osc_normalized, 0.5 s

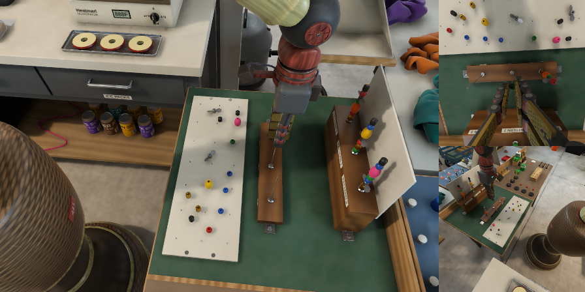R 698 4 135, 0 0 -100, 27 96 0, 11. Camera 514 -365 665, 9 57 -82, 99 -16 -1

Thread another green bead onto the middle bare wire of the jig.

[-0.001, 0.000, -0.353, 0.000, 0.000, 0.000, 0.87]
